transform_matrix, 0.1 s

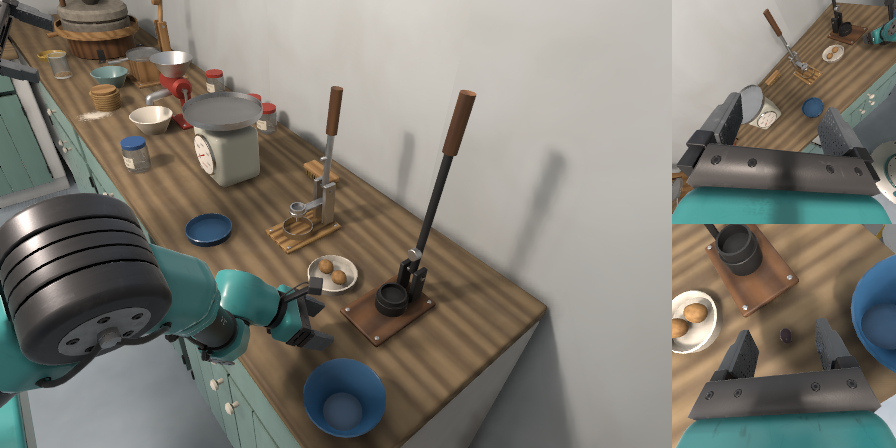R 667 -215 66, 73 -29 -62, -37 -93 0, 72. L 394 291 485, 86 -32 -39, -50 -60 -62, 94. Camera 361 -639 747, 48 61 -63, 81 -58 6
right matrix: 0.571 -0.372 0.732 0.667 -0.230 -0.928 -0.292 -0.215 0.788 -0.002 -0.615 0.066; gripper: 0.072
left matrix: 0.039 -0.505 0.862 0.394 -0.729 -0.605 -0.321 0.291 0.684 -0.616 -0.392 0.485; gripper: 0.094

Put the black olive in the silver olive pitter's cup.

right matrix: 0.571 -0.371 0.732 0.675 -0.230 -0.928 -0.291 -0.216 0.788 -0.002 -0.615 0.053; gripper: 0.045
